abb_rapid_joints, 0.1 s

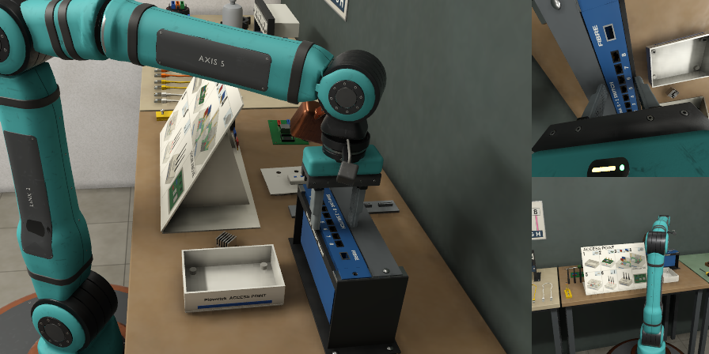R joints -14 -7 102 0 85 -117, 567 126 149, 0 0 -100, -75 -66 0, 50. Base. Camera 847 -574 660, -43 74 -51, 85 53 5
MoveAbsJ [-14.0,-7.3,102.1,0.0,85.0,-117.1], vmax, fine, tool0;
g_MoveTo 49.9;
Set_base [0.0,0.0,0.0];

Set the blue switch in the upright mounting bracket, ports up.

MoveAbsJ [-13.9,-7.3,101.2,0.0,86.0,-117.2], vmax, fine, tool0;
Set_base [0.1,0.0,0.0];
